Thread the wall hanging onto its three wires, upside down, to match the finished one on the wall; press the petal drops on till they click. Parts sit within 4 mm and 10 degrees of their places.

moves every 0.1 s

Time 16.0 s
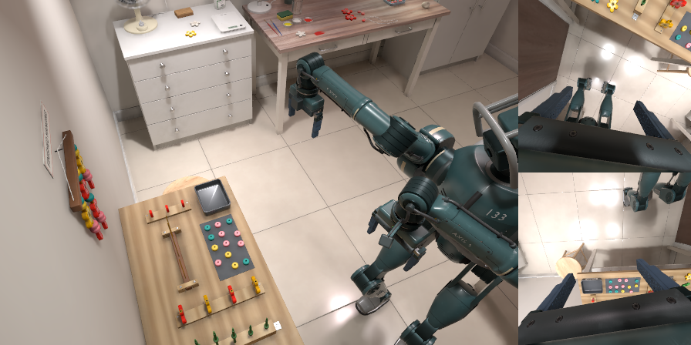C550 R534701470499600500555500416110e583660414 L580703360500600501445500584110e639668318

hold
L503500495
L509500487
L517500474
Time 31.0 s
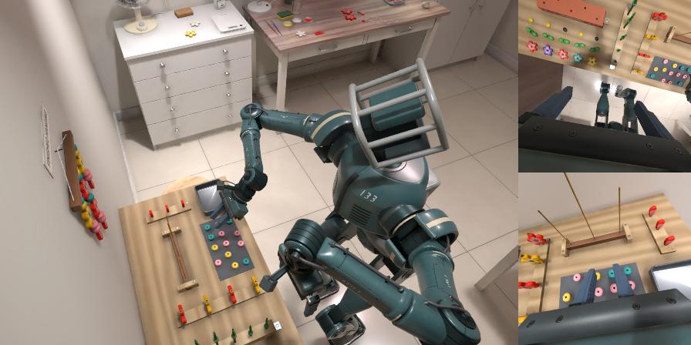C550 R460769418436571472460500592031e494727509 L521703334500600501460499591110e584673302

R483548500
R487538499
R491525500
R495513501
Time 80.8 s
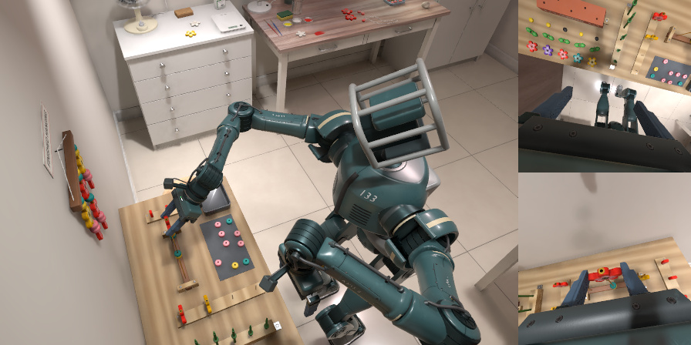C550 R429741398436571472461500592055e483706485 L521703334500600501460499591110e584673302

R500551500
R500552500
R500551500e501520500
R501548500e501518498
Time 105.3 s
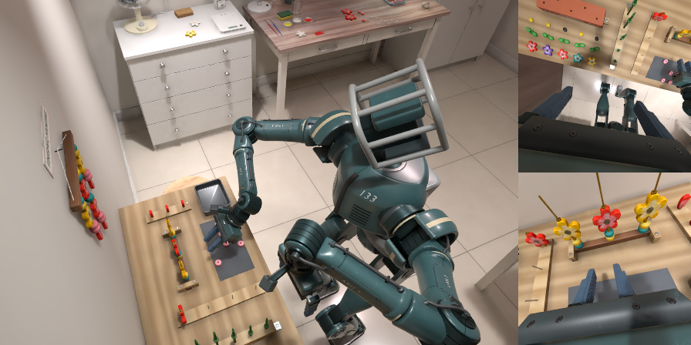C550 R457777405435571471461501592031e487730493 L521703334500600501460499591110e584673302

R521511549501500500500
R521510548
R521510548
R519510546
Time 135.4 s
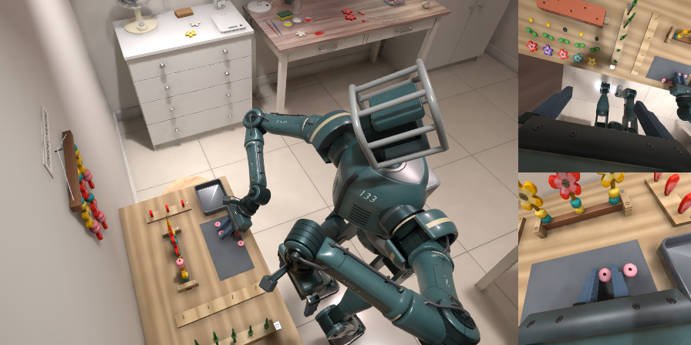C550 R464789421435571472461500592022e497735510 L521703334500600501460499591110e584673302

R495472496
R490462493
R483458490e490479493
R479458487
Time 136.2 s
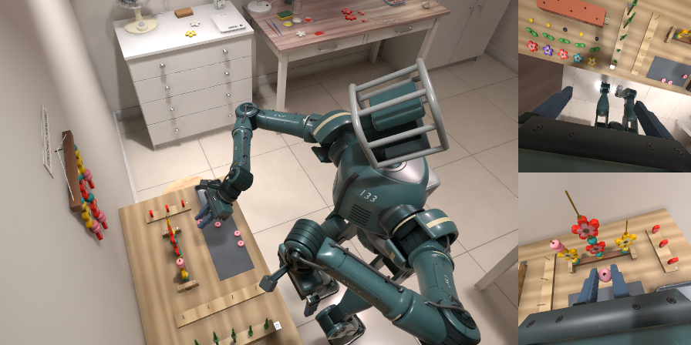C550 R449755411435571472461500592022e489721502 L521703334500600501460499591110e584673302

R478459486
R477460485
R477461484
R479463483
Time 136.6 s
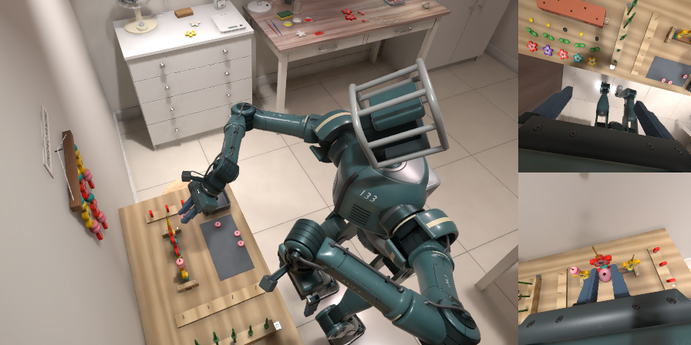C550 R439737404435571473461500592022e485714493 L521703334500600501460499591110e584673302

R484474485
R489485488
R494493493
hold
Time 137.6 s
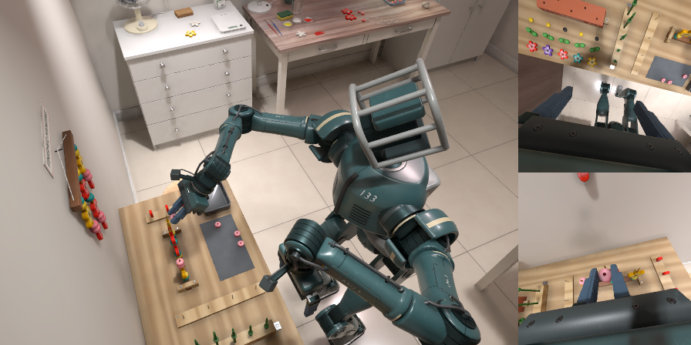C550 R433731399435571472461500592022e483710486 L521703335500600501460499591110e584673302

R486503494
R492503498
R497504499
R499508499
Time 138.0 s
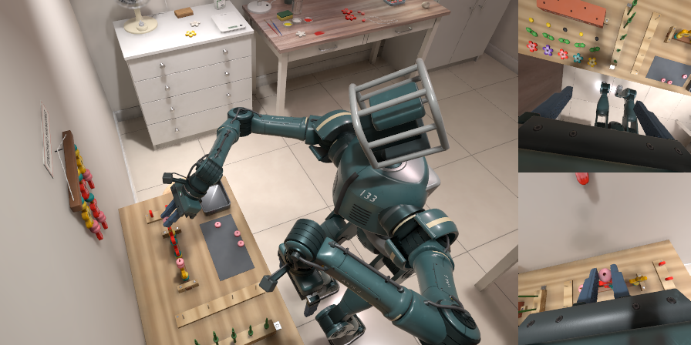C550 R429733398435571472461500592022e483711484 L521703334500600501460499591110e584673302

R500516499
R500521500
R500521500
R500519500500499500510
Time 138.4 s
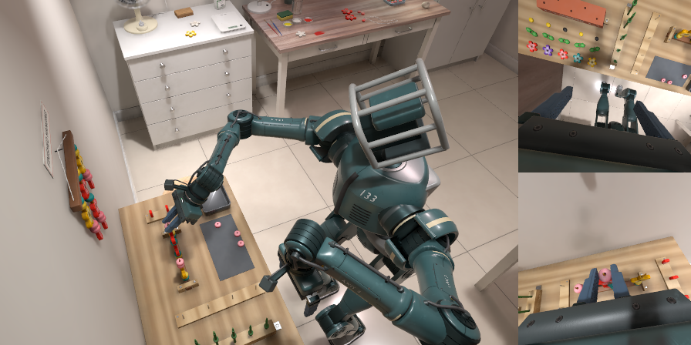C550 R429741397435571472461500592022e483715484 L521703334500600501460499591110e584673302

R500511500500500500509
hold
R501500500500500500500
hold
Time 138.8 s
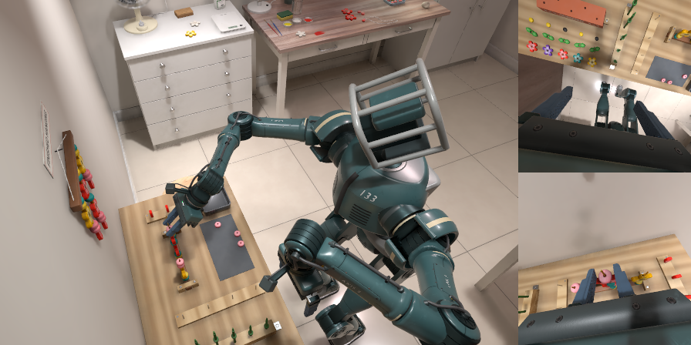C550 R429744397435571472461500592031e483716484 L521703334500600501460499591110e584673302

hold
hold
R511500505
R523501511
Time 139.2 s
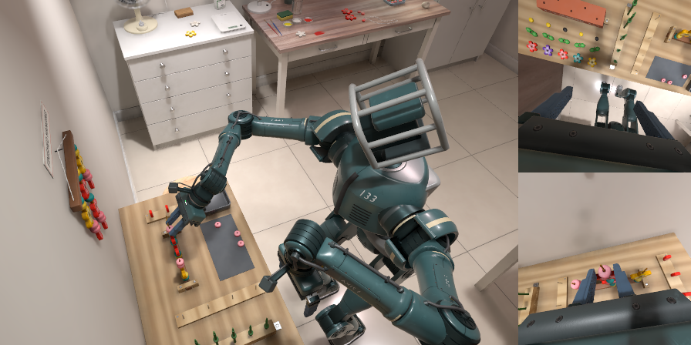C550 R433744399435571472461500592031e483716486 L521703334500600501460499591110e584673302

R529509517
R529518521
R525528525
R520534527
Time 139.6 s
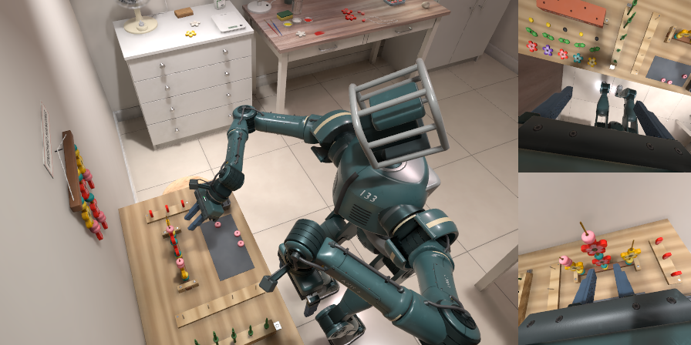C550 R444753409435571472461500592031e487719497 L521703334500600501460499591110e584673302

R519537527e514510529
R519537526
R519536527
R519536527
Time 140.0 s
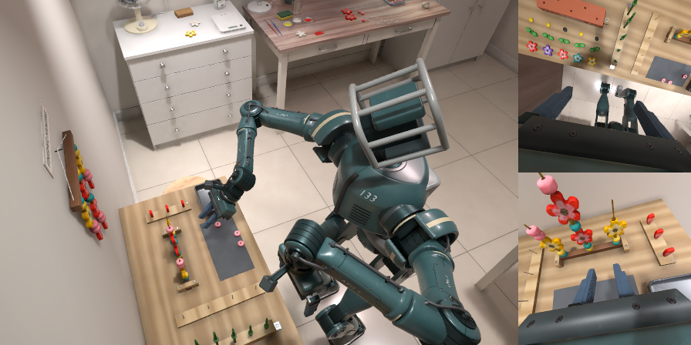C550 R452769421435571472461500592031e493724509 L521703334500600501460499591110e584673302

R519537527
R517534525
R514526519
R509517512
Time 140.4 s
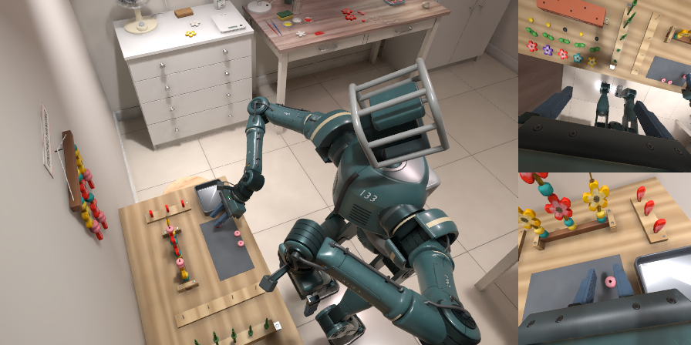C550 R459782430435571472461500592031e500727518 L521703334500600501460499591110e584673302

R504509506
hold
hold
hold
R500507500
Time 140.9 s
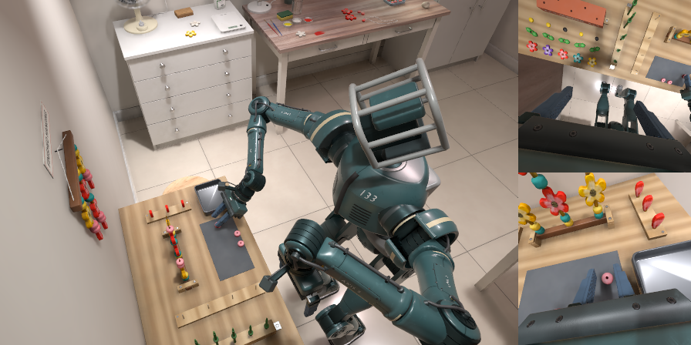C550 R460783431435571472461500592031e501728519 L521703334500600501460499591110e584673302

R500515500
R500518500
R500516500500500500487
R501510500
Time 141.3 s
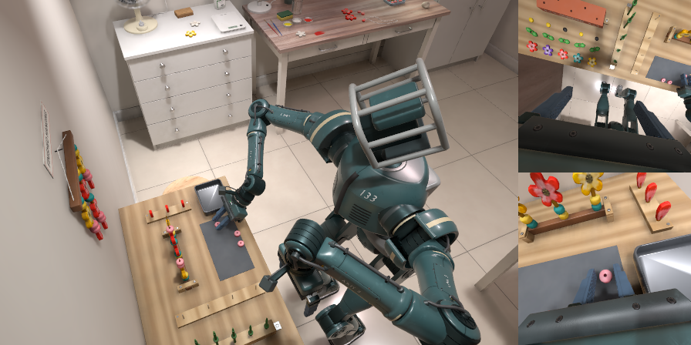C550 R460790431435571472461500592029e501731518 L521703334500600501460499591110e584673302

R500504501
hold
R500501500500500500493
hold
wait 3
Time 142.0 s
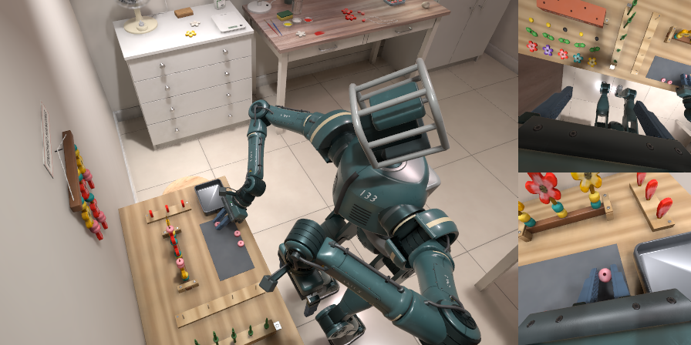C550 R460791431435571472461500592022e502731518 L521703334500600501460499591110e584673302

R500494500
R499485499
R495471495
R491462490
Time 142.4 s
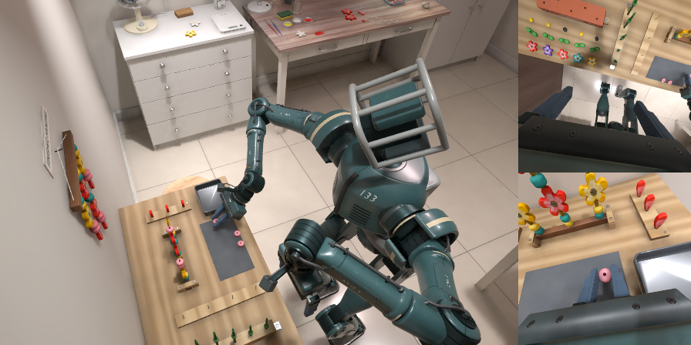C550 R459782430435571472461500592022e501729518 L521703334500600501460499591110e584673302

R486458484
R483459479
R481459477e482486479
R480459477
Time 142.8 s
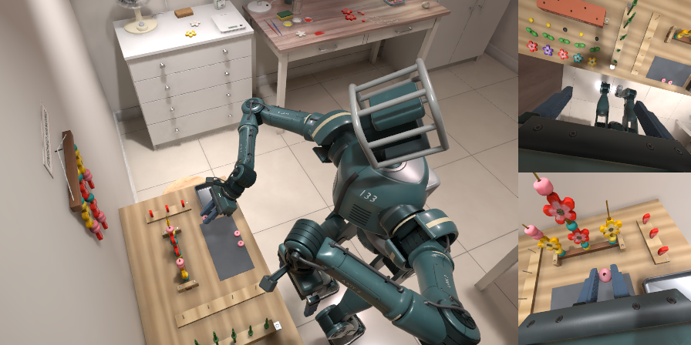C550 R451764421435571472461500592022e495723512 L521703334500600501460499591110e584673302

R481459477
R481459477
R481459478
R480459478
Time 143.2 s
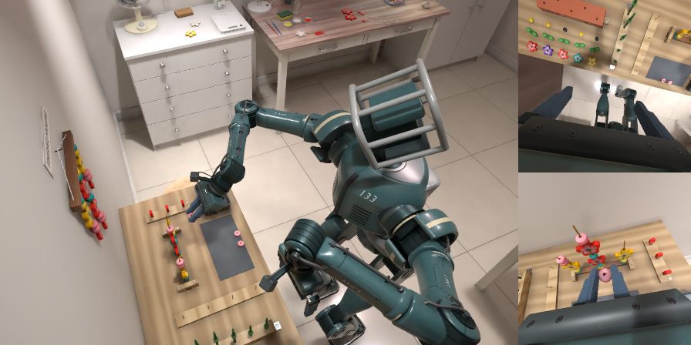C550 R443746411435571472461500592022e488717501 L521703334500600501460499591110e584673302

R481461476
R482464476
R485474480
R489484485
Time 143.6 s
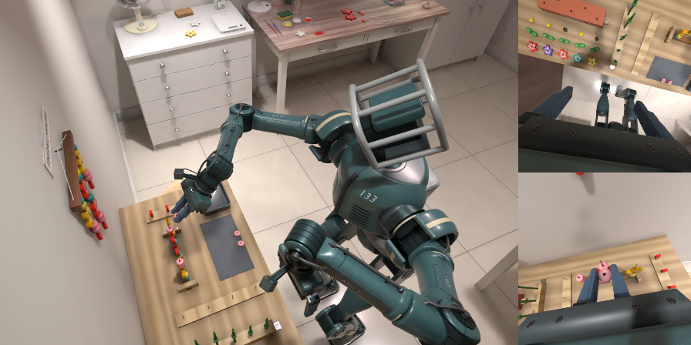C550 R436733401435571472461500592022e484711489 L521703334500600501460499591110e584673302

R495493492
hold
R500500500
hold
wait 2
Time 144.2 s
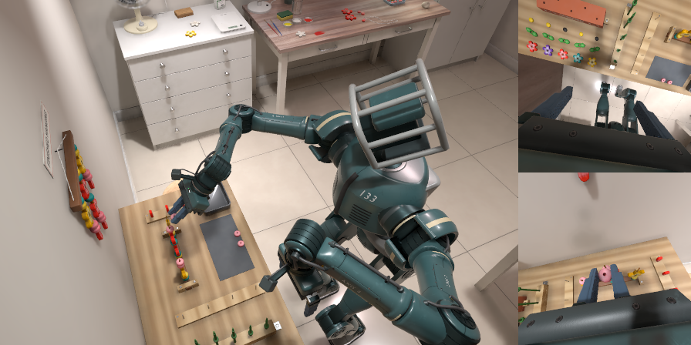C550 R435731400435571472461500592022e483710487 L521703334500600501460499591110e584673302

R491501496
R484502493
R486503494
R492503498
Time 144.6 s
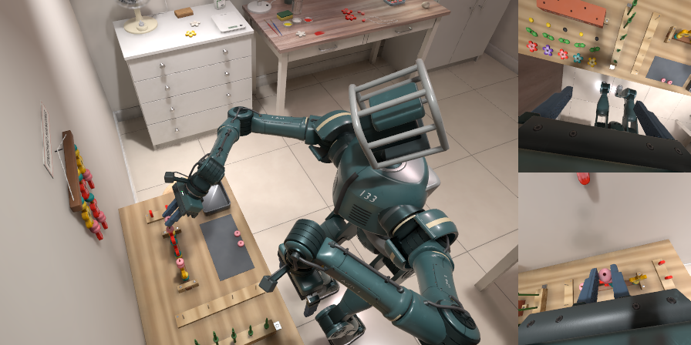C550 R430732398435571472461500592022e483711484 L521703334500600501460499591110e584673302

R497505499
R499507499
R500511499
R500514500
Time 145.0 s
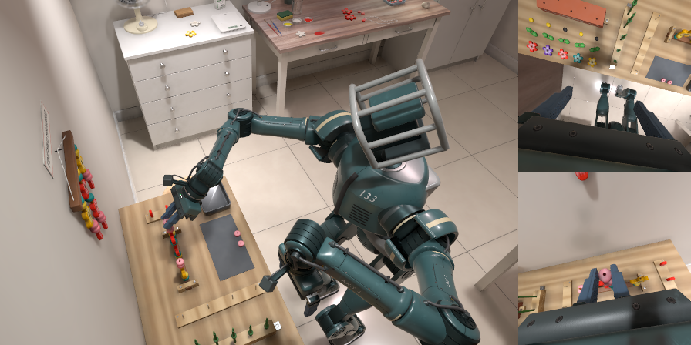C550 R429735397435571472461500592022e483712484 L521703334500600501460499591110e584673302

R500513500
R500510500500500500510
R501506500500500500509
R501503500
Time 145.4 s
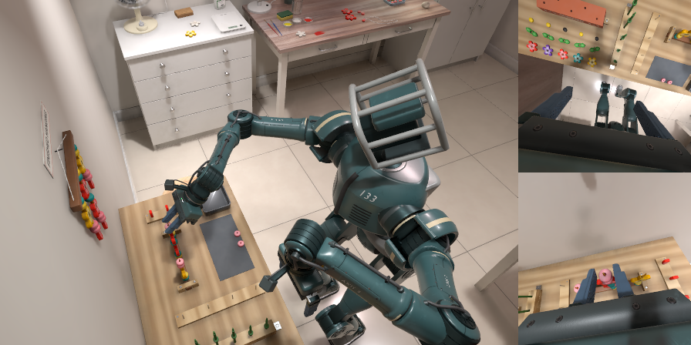C550 R429740397435571472461500592032e483714484 L521703334500600501460499591110e584673302

hold
hold
hold
R511500505
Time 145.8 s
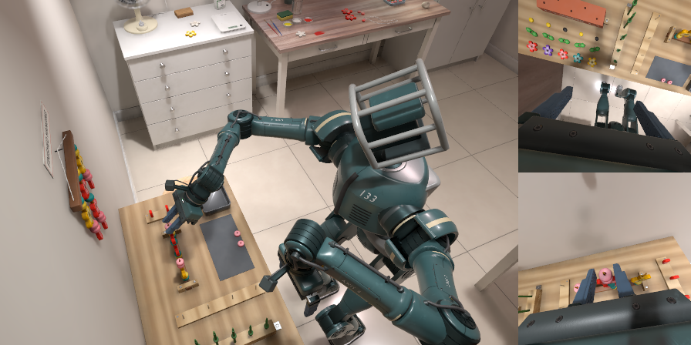C550 R430740397435571472461500592031e483714484 L521703334500600501460499591110e584673302

R524501510
R533509515
R537520518e507506523
R537531518e508508523
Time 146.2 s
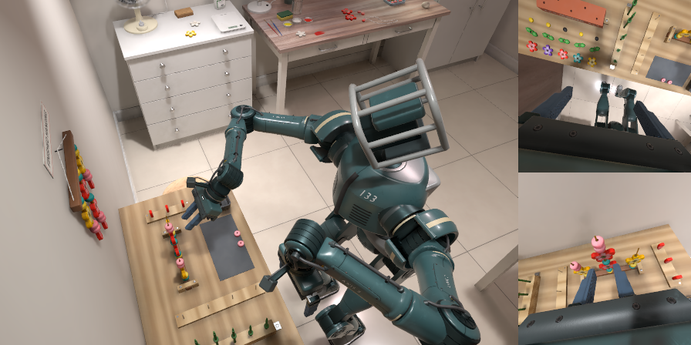C550 R445746404435570472461500592031e485716493 L521703334500600501460499591110e584673302

R536537518e509514521
R535540518
R535540518
R535539518
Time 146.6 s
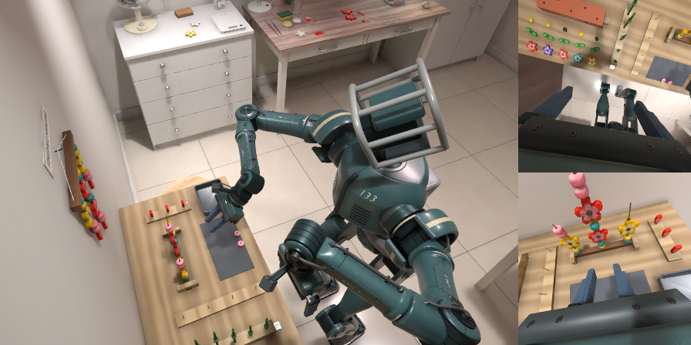C550 R460763412435570472461500592031e489723502 L521703334500600501460499591110e584673302

R535539518
R535539517
R534538517
R527530513
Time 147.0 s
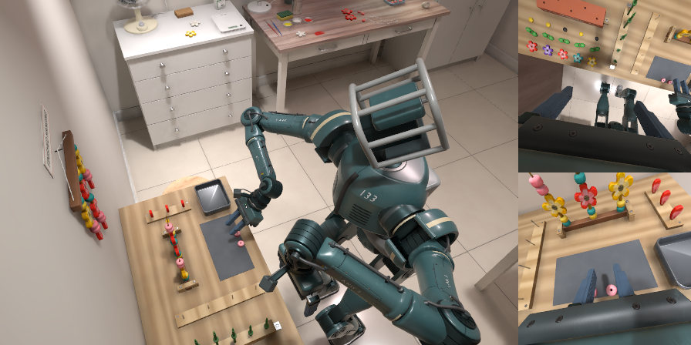C550 R475779420435571472461500592031e494731508 L521703334500600501460499591110e584673302

R518520509
R509510504
hold
R500501500
hold
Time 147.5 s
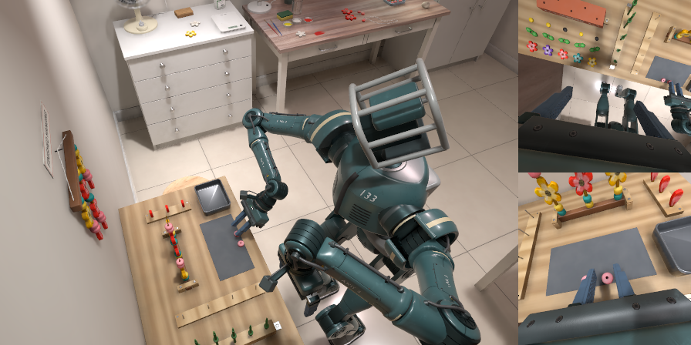C550 R478783422435571472461500592031e496734509 L521703334500600501460499591110e584673302

R500501500
R500507500
R500514500
R499517500
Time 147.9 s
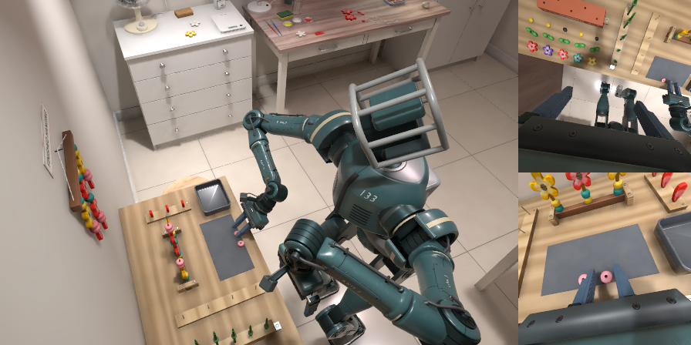C550 R478787422435571472461500592031e497735509 L521703334500600501460499591110e584673302

R500517500500500500487
R500511500
R500504500
hold
hold
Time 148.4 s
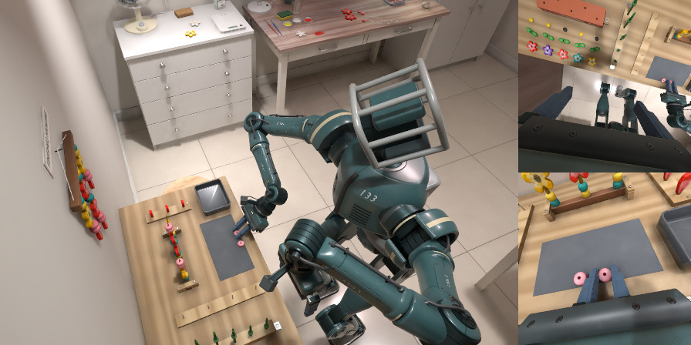C550 R478791422435570472461500592022e497737509 L521703334500600501460499591110e584673302

R500502500501500499493
R500502500500500499504
hold
hold
